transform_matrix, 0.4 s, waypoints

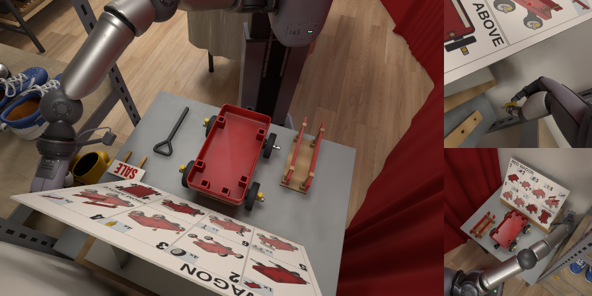R 594 -590 138, 26 -18 -95, 94 -17 29, 2, tips 13 28 104, 14 48 106, 6 38 52, -9 36 47. Base. Camera 785 -275 653, -51 3 -86, 6 100 0
matrix: 0.208 0.943 0.260 0.594 0.970 -0.165 -0.177 -0.590 -0.124 0.289 -0.949 0.138; gripper: 0.002; thumb: 0.013 0.028 0.104; index: 0.014 0.048 0.106; middle: 0.006 0.038 0.052; ring: -0.009 0.036 0.047
base: 0.000 0.000 0.000

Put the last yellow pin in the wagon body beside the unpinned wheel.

matrix: 0.208 0.943 0.260 0.594 0.970 -0.165 -0.178 -0.590 -0.124 0.289 -0.949 0.231; gripper: 0.000; thumb: 0.014 0.039 0.100; index: 0.015 0.036 0.102
